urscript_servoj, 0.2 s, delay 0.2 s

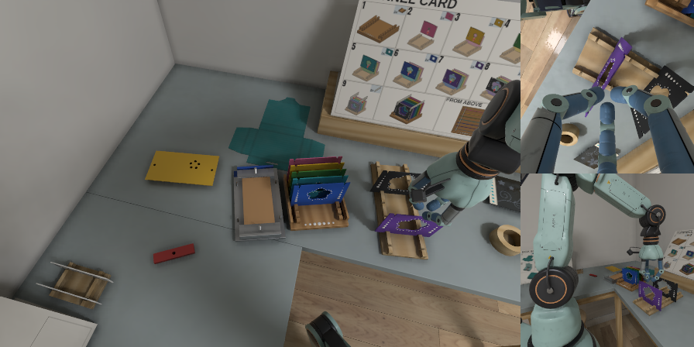R joints 59 -3 122 12 55 -23, 183 -290 134, 1 -1 -100, 75 -67 1, 9, tips 0 -13 147, 11 7 147, -11 7 146. Torso joints 155. Base. Camera 168 127 638, 45 -32 -83, -58 -81 0
servoj([1.0244, -0.0587, 2.1318, 0.2085, 0.9662, -0.4039])
rq_move(238)
set_thumb([0.000, -0.013, 0.147])
set_index([0.011, 0.007, 0.147])
set_middle([-0.011, 0.007, 0.146])
set_torso([0.155])
set_base([0.000, 0.000, 0.0000])

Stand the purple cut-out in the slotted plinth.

servoj([1.0191, -0.0467, 2.1464, 0.2073, 0.9387, -0.4031])
rq_move(222)
set_thumb([0.000, -0.018, 0.147])
set_index([0.015, 0.009, 0.147])
set_middle([-0.015, 0.009, 0.146])
set_base([0.000, 0.000, 0.0001])
